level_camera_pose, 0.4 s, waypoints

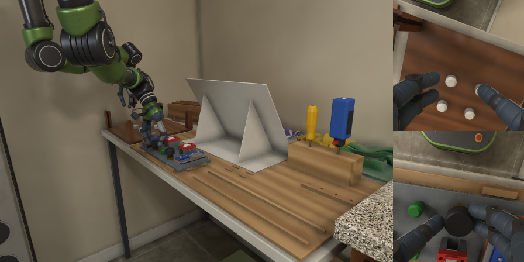R -172 308 951, 0 100 0, -77 0 64, 29, tips 0 -24 145, 12 20 146, -12 23 147. L -334 207 1234, 0 100 0, -75 0 66, 44, tips 0 31 146, 12 -30 146, -12 -30 147. Base. Camera 366, -1 28 96, 100 5 0
R457577488500600500423500564029t500500500i500500500m500500500 L417552559500600500425500566044t500500500i500500500m500500500 B500500500

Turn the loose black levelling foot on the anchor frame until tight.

R457577488500600500424500565044t500494500i500510500m500507500 Lt500501500
